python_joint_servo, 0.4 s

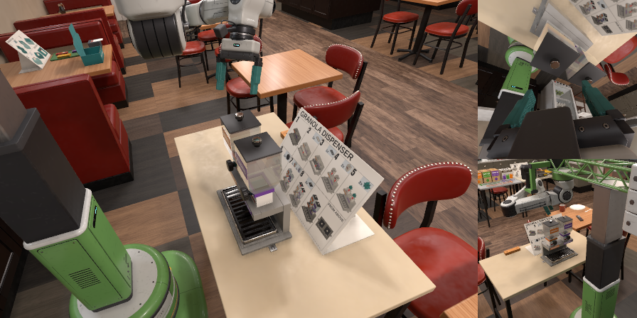R joints -82 81 86 142 -112 -92 -108, 500 3 1213, -29 -30 -91, 72 -69 0, 94. Torso joints 592. Base. Camera 313 -696 1549, 18 75 -63, 95 -30 -9
arm.servo_j([-1.426, 1.421, 1.502, 2.473, -1.946, -1.603, -1.887])
arm.gripper.move(0.094)
torso.move(0.592)
base.move(0.000, 0.000, 0.000)

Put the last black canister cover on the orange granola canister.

finish()
